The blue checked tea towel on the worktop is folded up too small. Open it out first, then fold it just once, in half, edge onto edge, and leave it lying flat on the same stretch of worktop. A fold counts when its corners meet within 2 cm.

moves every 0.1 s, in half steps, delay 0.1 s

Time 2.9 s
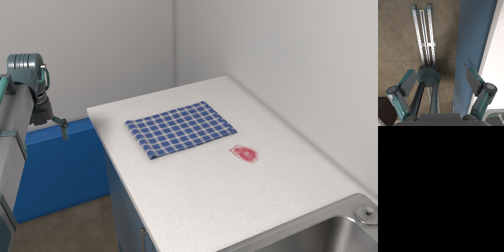C536 R403668461500600500589500546096e406615436

hold
B502500498
B507500493
B514500485
B522500476
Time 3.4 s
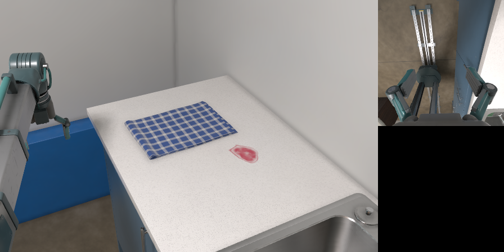C536 R405668462500600500590500545096e407615437

B529501469
B536502462
B543502455
B550504449
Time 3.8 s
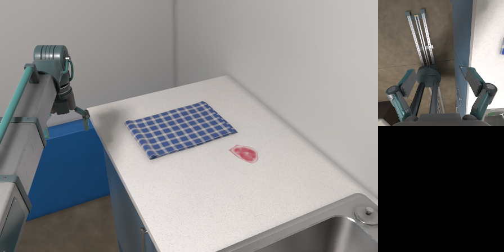C536 R417668475500600500593500536096e416615449

B555507444
B560510439
B563514435
B567518432
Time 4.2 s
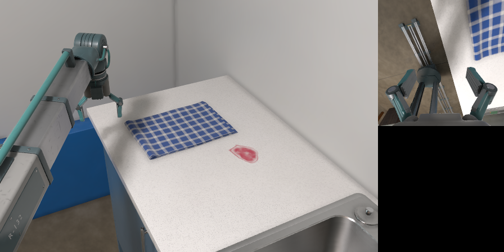C536 R438668495500600500598500520096e432615468

B569521430
B569525428
B568529428
B566532428
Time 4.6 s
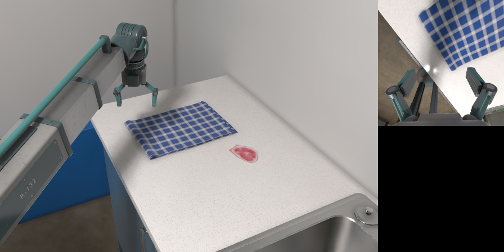C536 R462669513500600500600500499096e451615488

B564535429
B559538431
B554539434
B549538438
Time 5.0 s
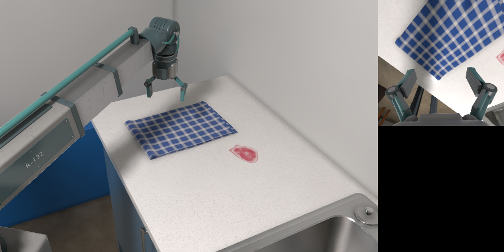C536 R484669523500600500598500479096e469615501

B543536443
B537535448
B531532454
B526528460
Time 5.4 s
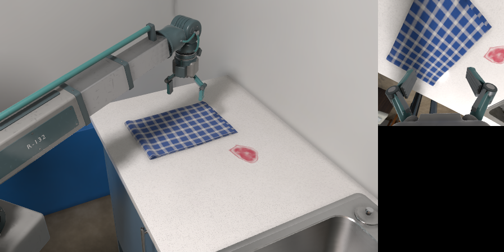C536 R498668526500600500593500463096e481615507

B520523467
B514519474
B510513482
B506507490
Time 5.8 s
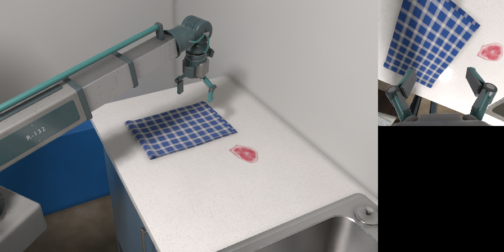C536 R505668525500600500589500455096e487615508

hold
hold
hold
hold
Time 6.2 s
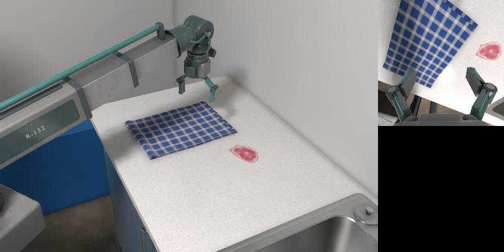C536 R506668524500600500589500454096e488615508

hold
hold
hold
hold
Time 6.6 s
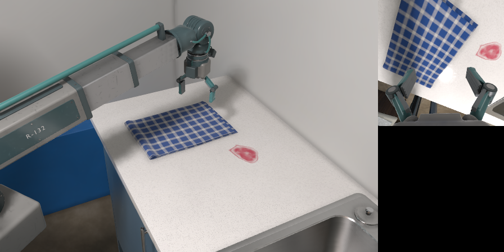C536 R506668524500600500589500454096e488615508

E500507
E502529
E504559
E506585
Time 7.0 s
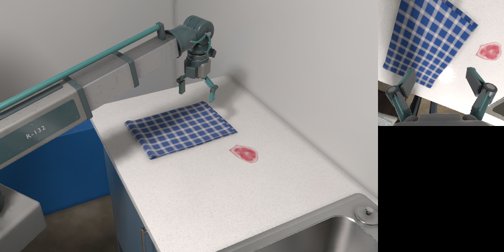C536 R506668525500600500589500454096e488615508

E506592
E505577
hold
hold
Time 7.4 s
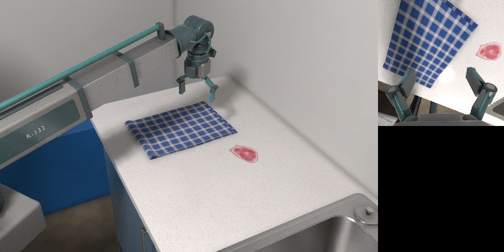C536 R506668525500600500589500454096e488615508

hold
hold
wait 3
R498504504500494500500
R494510508500486500500
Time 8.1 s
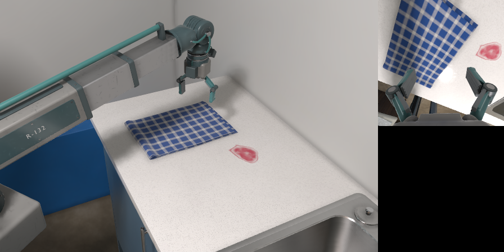C536 R506668525500600500589500454096e488615508

R490518515500476500500
R487524521500470500500
R486528524500462500500
R482532527500456500500
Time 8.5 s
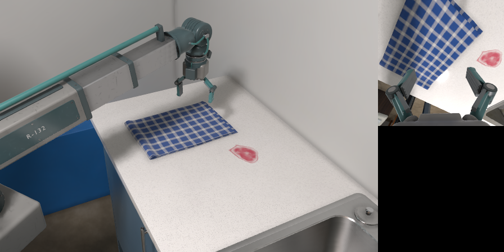C536 R505671527500600500594500466096e487617510

R481534529500452500500
R480536530500452500500
R480536530500452500500
R480536530500452500500
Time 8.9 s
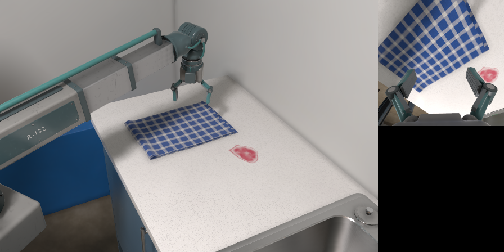C536 R502677532500600500600500491096e485622514

R480534530500450500500
R480536530500450500500
R480536530500452500500
R481534529500454500500
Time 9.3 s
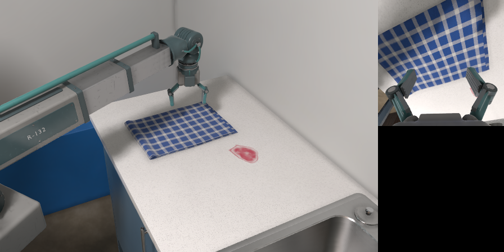C536 R498683537500600500598500519096e482627518

R482530527500458500500
R484526523502462501500
R488522519502470501500
R491516513500478500500
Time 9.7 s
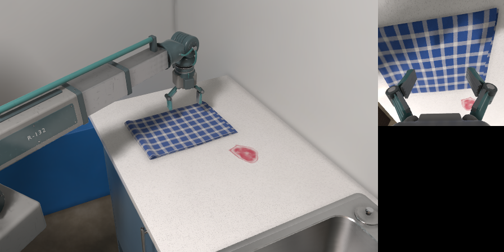C536 R496688541500600500591500542096e479632522

R496510507500488500500
R498504504
hold
hold
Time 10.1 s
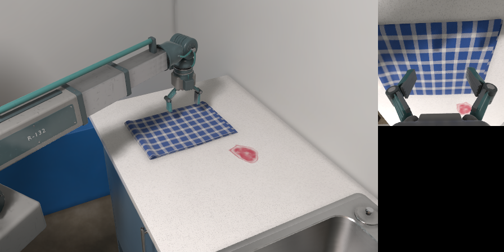C536 R495689542500600500588500548096e478633523

R502512492
R505526482500502500500
R508542470500504500500
R509552464
R508552466500504500500
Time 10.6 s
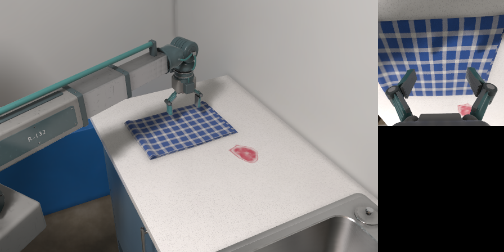C536 R495692540500600500588500548096e479636521

R507548472
R504540482
R504536488
R501530494
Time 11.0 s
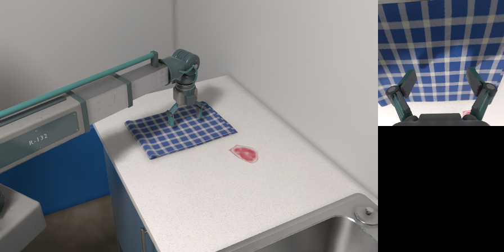C536 R497701535500600500589500546096e480643517

R501528498
R500520500
hold
hold
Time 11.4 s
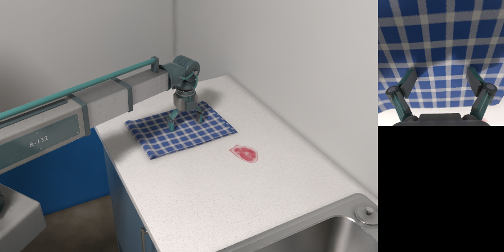C536 R497705534500600500589500546096e480647516

hold
R503506481500512500500
R504506462500522500500
R505504436500536500500
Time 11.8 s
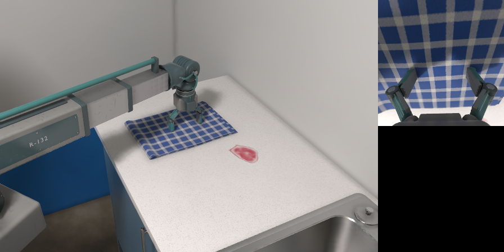C536 R497705534500600500589500545096e480647516

R506504420500542500500
R508504412500548500500
R510504409500550500500
R508504408499552502500
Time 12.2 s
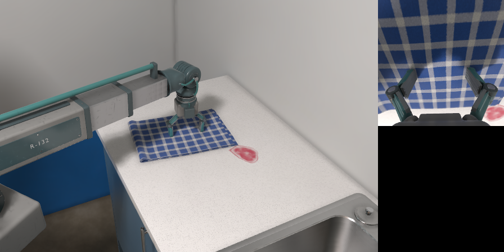C536 R498705523500600501597500526096e480647506

R509504406499552502500
R509504406497550501500
R509504406498550499500
R509504406498550499500
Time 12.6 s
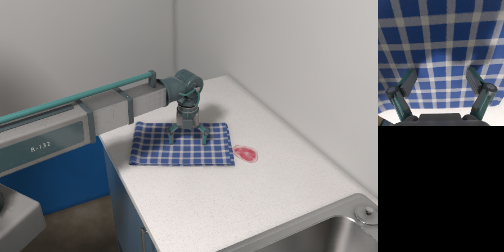C536 R499705509500600501600500497096e480647492

R508504408500552500500
R510504409500552500500
R510504409500552500500
R511504407497550501500
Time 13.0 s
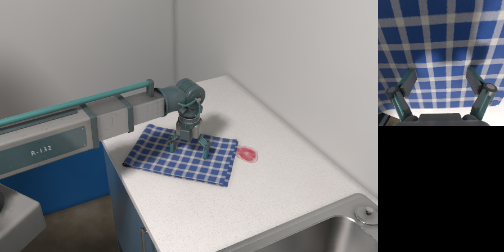C536 R501705494500600501595500470096e481647479

R509504406497550501500
R508504408497550501500
R508504408500552500500
R509504406500552500500
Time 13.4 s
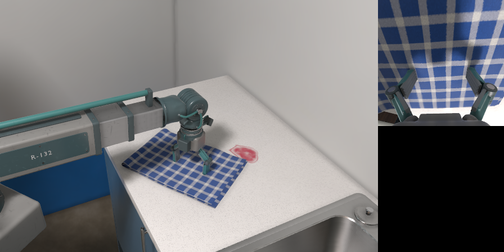C536 R502705480500600500583500445096e481647467

R509504406498550499500
R508502408498550499500
R509502411498548499500
R507502423498544499500
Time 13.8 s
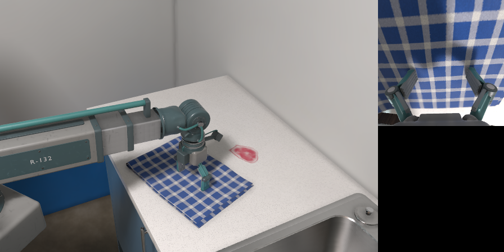C536 R504705465500600500565500424096e481647454

R506504438498534499500
R505504460500522500500
hold
hold
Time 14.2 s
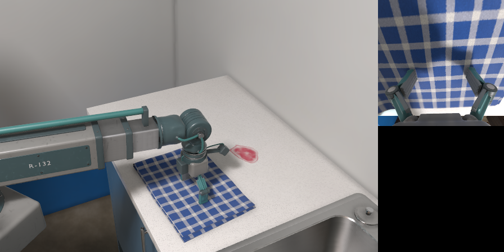C536 R505705454500600500548500412096e481647445

hold
hold
R500488500
R501470498
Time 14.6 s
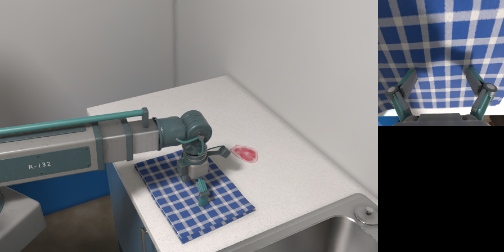C536 R505705453500600501546501411096e482647444

R504450491
R512440477
R525448450
R539464426
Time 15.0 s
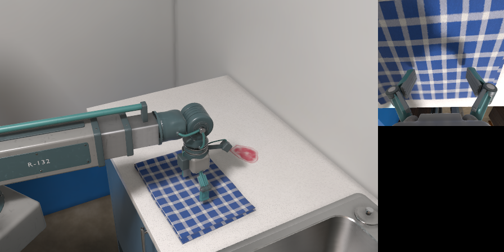C536 R506697451500600500546500411096e482642443

R548478408
R549484402
R546488409
R539490421
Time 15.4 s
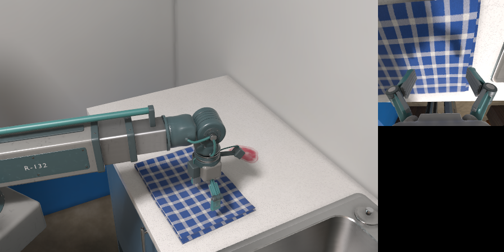C536 R513693437500600501546501411096e488637432

R531494437
R523496454
R513498473
hold
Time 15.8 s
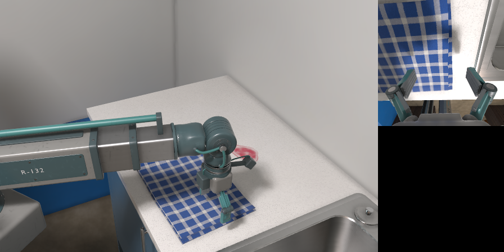C536 R518692427500600501546501411096e493636423

hold
hold
R492514498500500500460
R483530494502500501460
R478540491504500502460
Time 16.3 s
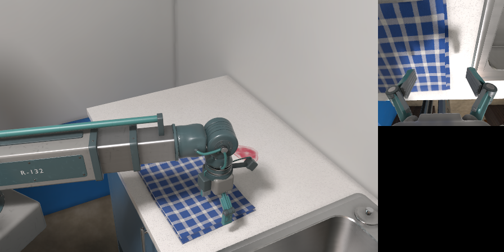C536 R519692426500600500546500411096e494636422

R479540492504500502460
R487536496502500501460
R492532498500500500468
hold
